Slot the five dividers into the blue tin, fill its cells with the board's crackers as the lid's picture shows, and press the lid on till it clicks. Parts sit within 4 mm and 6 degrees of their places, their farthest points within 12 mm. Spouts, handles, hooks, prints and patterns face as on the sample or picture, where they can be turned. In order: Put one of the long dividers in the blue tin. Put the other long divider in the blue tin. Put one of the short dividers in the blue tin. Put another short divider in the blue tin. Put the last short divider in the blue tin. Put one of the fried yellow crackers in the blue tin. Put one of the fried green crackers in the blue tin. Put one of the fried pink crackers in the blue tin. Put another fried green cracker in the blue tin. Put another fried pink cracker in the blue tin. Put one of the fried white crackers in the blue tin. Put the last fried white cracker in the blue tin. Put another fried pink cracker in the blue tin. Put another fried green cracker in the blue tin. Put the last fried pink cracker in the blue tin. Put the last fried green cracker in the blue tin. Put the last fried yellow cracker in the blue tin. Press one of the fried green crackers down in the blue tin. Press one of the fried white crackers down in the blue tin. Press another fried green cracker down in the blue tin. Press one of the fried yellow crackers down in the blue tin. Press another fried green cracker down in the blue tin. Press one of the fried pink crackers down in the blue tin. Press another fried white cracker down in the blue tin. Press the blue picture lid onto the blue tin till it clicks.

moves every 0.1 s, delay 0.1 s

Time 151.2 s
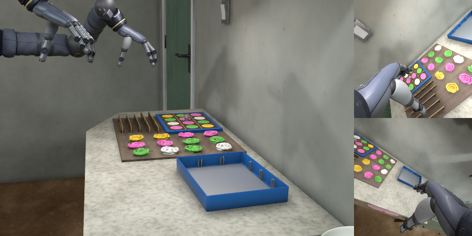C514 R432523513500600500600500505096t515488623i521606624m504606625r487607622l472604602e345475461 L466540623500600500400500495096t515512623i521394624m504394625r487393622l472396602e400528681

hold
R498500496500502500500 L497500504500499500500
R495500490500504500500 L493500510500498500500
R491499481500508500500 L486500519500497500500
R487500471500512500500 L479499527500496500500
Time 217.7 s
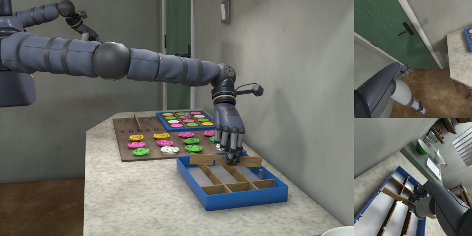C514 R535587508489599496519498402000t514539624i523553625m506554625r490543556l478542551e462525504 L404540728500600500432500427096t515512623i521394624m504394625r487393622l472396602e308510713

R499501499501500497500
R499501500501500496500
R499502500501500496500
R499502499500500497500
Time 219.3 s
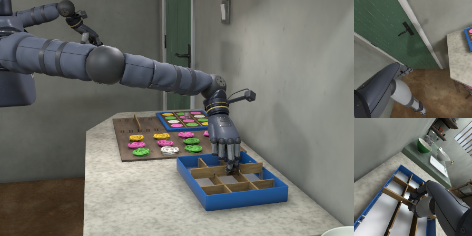C514 R535594508502600498519498402000t514539624i523553625m506554625r490543556l478542551e459527499 L404540728500600500432500427096t515512623i521394624m504394625r487393622l472396602e308510713

hold
hold
R500505500
R500510500
R499512500
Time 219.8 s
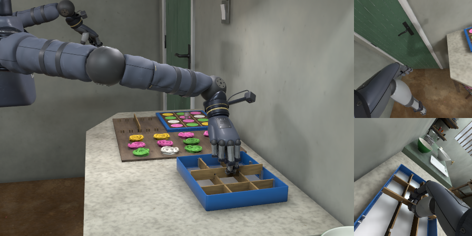C514 R535597508502600498519498402000t514539624i523553625m506554625r490543556l478542551e459528499 L404540728500600500432500427096t515512623i521394624m504394625r487393622l472396602e308510713

R499510500
R500506500
Rt502511496i498492497m500494497
Rt501504499i499497499m500498499
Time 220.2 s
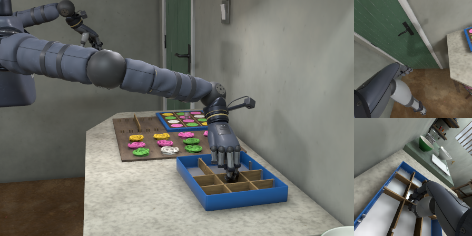C514 R535599508502600498519498402000t514539624i523553625m506554625r490543556l478542551e459529500 L404540728500600500432500427096t515512623i521394624m504394625r487393622l472396602e308510713

Rt500499500i500501500m500501500
Rt500498500i500503500m500502500
Rt500497500i500504500m500504500
Rt500496500i500504500m500504500
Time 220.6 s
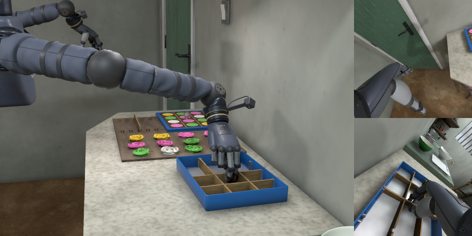C514 R535599508502600498519498402004t514537624i523555625m506556625r490543556l478542551e459529500 L404540728500600500432500427096t515512623i521394624m504394625r487393622l472396602e308510713

R500500500t500494500i500508500m500507500r500498504l501498502
Rt501495500r500499504l500499503
Rr500498507l501498506
Ri501502500l500499504
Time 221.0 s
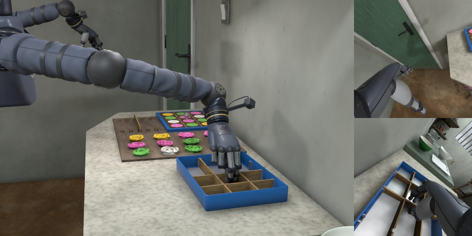C514 R535600508502600498519498402017t515531624i523563625m506563625r490541560l478540554e459529500 L404540728500600500432500427096t515512623i521394624m504394625r487393622l472396602e308510713

Rr500500504
Rr500500502l500500502
Rr500500502
hold
Rr500500502l500500501
R500499500
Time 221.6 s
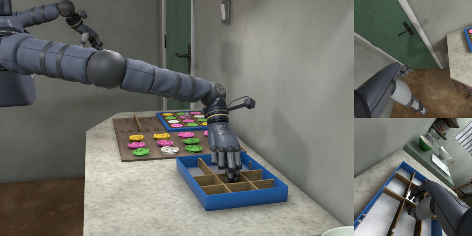C514 R535600508502600498519498402018t515531624i524564625m506563625r490541565l478540558e459529500 L404540728500600500432500427096t515512623i521394624m504394625r487393622l472396602e308510713

R500492500l501500501
R499484501
R497474504500498499500
R494466511500496500500e496482491
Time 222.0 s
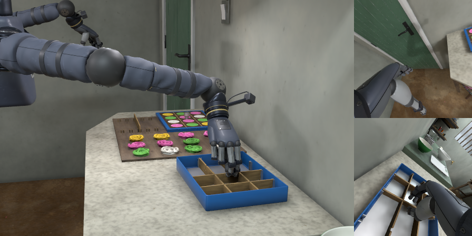C514 R535593508503600498520497402018t515531624i524564625m506563625r490541566l479539559e459527498 L404540728500600500432500427096t515512623i521394624m504394625r487393622l472396602e308510713

R488467523500493500500e497481492
R482472535500489500500
R477481542500487501500
R476489545500486501500
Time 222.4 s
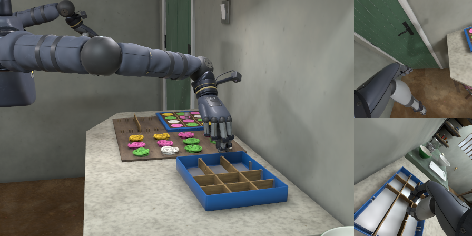C514 R528581522503600498534497406018t515531624i524564625m506563625r490541566l479539559e457520494 L404540728500600500432500427096t515512623i521394624m504394625r487393622l472396602e308510713

R476496547500485501500e502497504
R475499548500484501500e503496506
R475501547500485501500e506497511
R475501547500485501500e507500513
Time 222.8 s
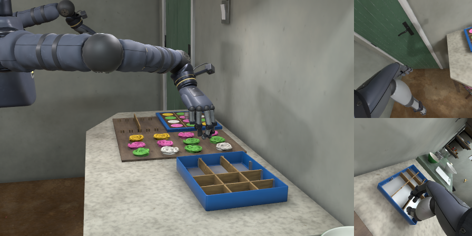C514 R517580542503600498555497416018t515531624i524564625m506563625r490541566l479539559e459519497 L404540728500600500432500427096t515512623i521394624m504394625r487393622l472396602e308511713

R475500548501485501500e507499514
R475500547501485500500e508500517
R476500547500485500500e509500521
R476501547500485501500e509498523
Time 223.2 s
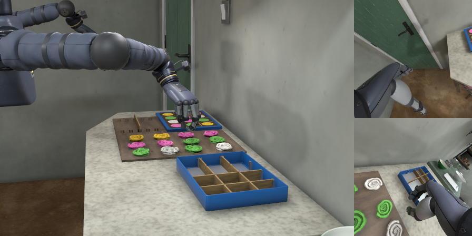C514 R506580563503600499572497431018t515531624i524564625m506563625r490541566l479539559e462519505 L404540728500600500432500427096t515512623i521394624m504394625r487393622l472396602e308510713

R475500547500485501500
R475500547500485501500
R475500547500485501500
R475501547500485500500e507498533
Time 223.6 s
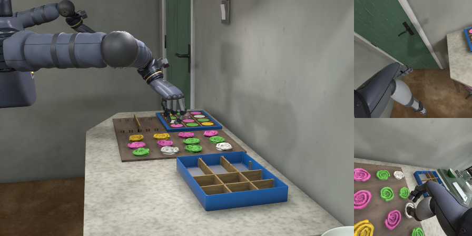C514 R495580584502600499586498449018t515531624i524564625m506563625r490541566l479539559e466520518 L404540728500600500432500427096t515512623i521394624m504394625r487393622l472396602e308511713

R475500547500485500500 Le499496499
R475500547500485501500
R475500547501485501500
R476501547501485500500
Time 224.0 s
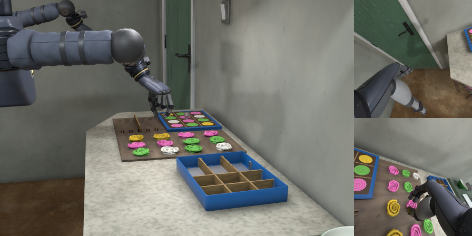C514 R484580604501600500595499470018t515531624i524564625m506563625r490541566l479539559e468519533 L404540728500600500432500427096t515512623i521394624m504394625r487393622l472396602e308510713

R476500547500484500500
R475500547500484501500e497499538
R475501547500485501500
R475502547500485500500
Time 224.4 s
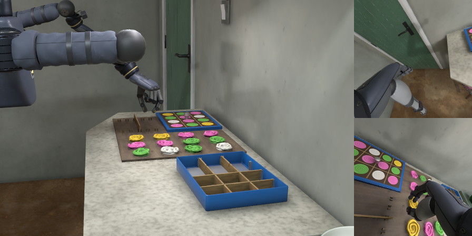C514 R474581625501600499600499493018t515531624i524564625m506563625r490541566l479539559e467519550 L404540728500600500432500427096t515512623i521394624m504394625r487393622l472396602e308511713

R476504546500485500500
R476508545501486500500e491504534
R479511539501488500500e490506530
R483514531500490500500e491507524
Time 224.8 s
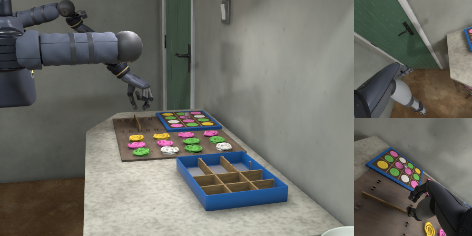C514 R464584644501600500599499513018t515531624i524564625m506563625r490541566l479539559e463522565 L404540728500600500432500427096t515512623i521394624m504394625r487393622l472396602e308510713

R490515519500493500500e494516514
R496513510e497522504
R499508503501499500500
hold
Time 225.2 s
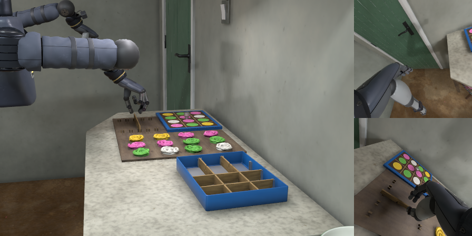C514 R461589650501600500598499520018t515531624i524564625m506563625r490541566l479539559e461528569 L404540728500600500432500427096t515512623i521394624m504394625r487393622l472396602e308510713

hold
hold
R500494500
R500488498
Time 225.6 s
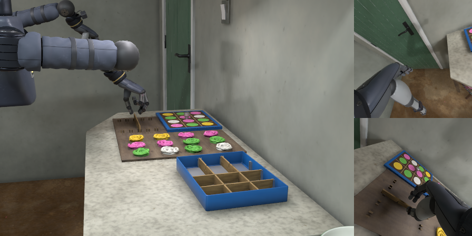C514 R461588650501600500598499520018t515531624i524564625m506563625r490541566l479539559e461528569 L404540728500600500432500427096t515512623i521394624m504394625r487393622l472396602e308510713

R502486488500501500500
R505488478500502501500
R507493467500502501500
R508498461500502501500e511495465
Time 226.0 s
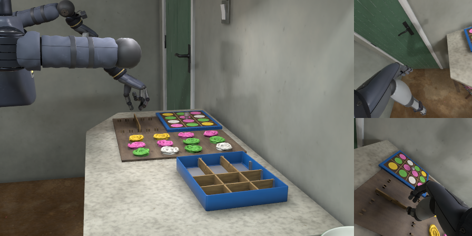C514 R462584641500600500598500518018t515531624i524564625m506563625r490541566l479539559e464526561 L404540728500600500432500427096t515512623i521394624m504394625r487393622l472396602e308510713

R508505464500503500500
R506509471
R503512483499501501500
R502511493
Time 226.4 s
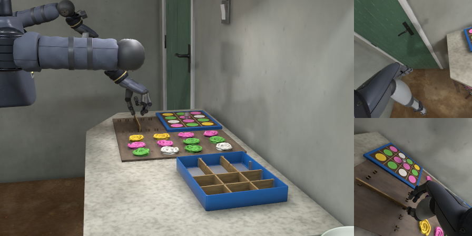C514 R465587629500600500599500515018t515531624i524564625m506563625r490541566l479539559e467527550 L404540728500600500432500427096t515512623i521394624m504394625r487393622l472396602e308510713

R501507498
hold
hold
R498501506
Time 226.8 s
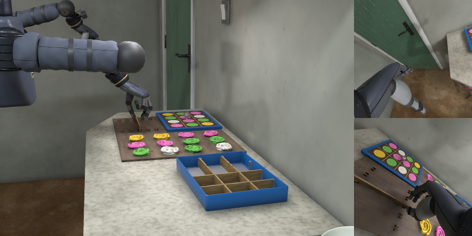C514 R465589628499600500599501515018t515531624i524564625m506563625r490541566l479539559e467528549 L404540728500600500432500427096t515512623i521394624m504394625r487393622l472396602e308510713

R497502514
R497503520
R496503523500499499500
R495503523e494499523
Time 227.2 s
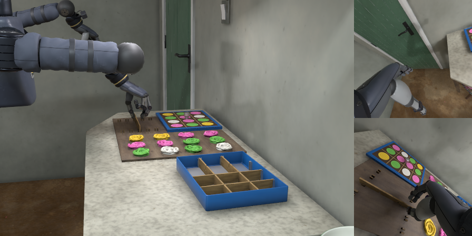C514 R464590636500600499599500516018t515531624i524564625m506563625r490541566l479539559e465529557 L404540728500600500432500427096t515512623i521394624m504394625r487393622l472396602e308510713

R496503523501499500500
R496503524501499500500
R496503524
R496503524500499500500e491509520
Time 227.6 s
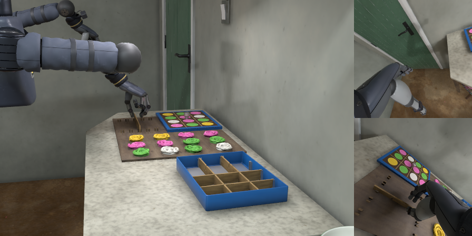C514 R462591647500600500599500517018t515531624i524564625m506563625r490541566l479539559e462530566 L404540728500600500432500427096t515512623i521394624m504394625r487393622l472396602e308510713

R496504523e490516518
R496503523500499499500e489519516
R496504523501499499500e488519516
R496507520501499500500e489515514
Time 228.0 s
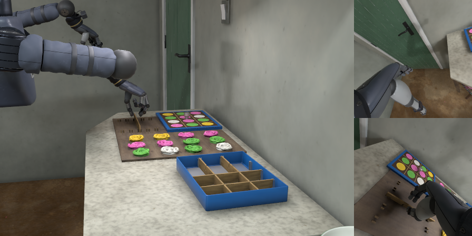C514 R460593657500600500598500518018t515531624i524564625m506563625r490541566l479539559e457537574 L404540728500600500432500427096t515512623i521394624m504394625r487393622l472396602e308510713

R497510515500499500500e490514512
R499512509e492515506
R499513502e495515501
hold
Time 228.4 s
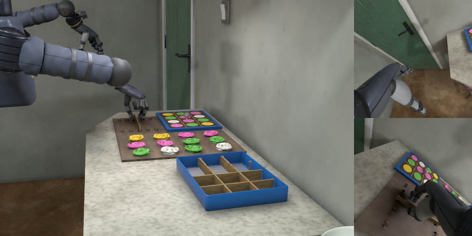C514 R459598661500600500598500519018t515531624i524564625m506563625r490541566l479539559e454543578 L404540728500600500432500427096t515512623i521394624m504394625r487393622l472396602e308510713

R500502499
R500500500
Rt500504500i500496500m500497500
Rt500505500m500496500
Ri500495500m500496500
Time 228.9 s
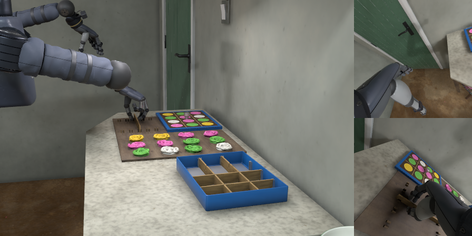C514 R460598661500600500598500519015t515532624i524562625m506562625r490541566l479539559e454544577 L404540728500600500432500427096t515512623i521394624m504394625r487393622l472396602e308510713

Rt500504500i500495500m500496500
Rt500504500i500495500m500496500
Rt500504500i500495500m500496500
Rt500504500i500495500m500495500
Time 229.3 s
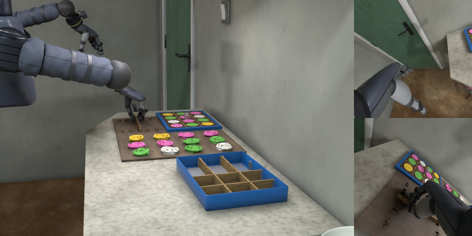C514 R459598661500600500598500519004t515537624i524556625m506557625r490541566l479539559e454544577 L404540728500600500432500427096t515512623i521394624m504394625r487393622l472396602e308510713

Rt500501500m500495500
Ri499498500m500499500
Rt501508497i498497498m500498498r500500499
Rt501516494i498494497m499496497r500500497l500500497
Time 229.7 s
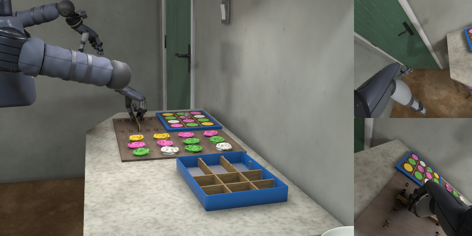C514 R459598661500600500598500519002t515537625i524554626m506554626r490541566l479539559e454544577 L404540728500600500432500427096t515512623i521394624m504394625r487393622l472396602e308510713

Rt502519492i498492496m499493496
Rt502517494i498491497r500500497
Rr500500497l501500498
Rr500500497l501501498
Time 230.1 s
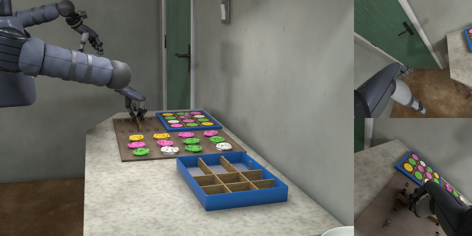C514 R459598661500600500598500519000t515540624i524554626m506554625r490541563l479540556e454544577 L404540728500600500432500427096t515512623i521394624m504394625r487393622l472396602e308510713

Ri498491496r500500497l500501498
hold
R500498500r500500497l500500498
R500492500
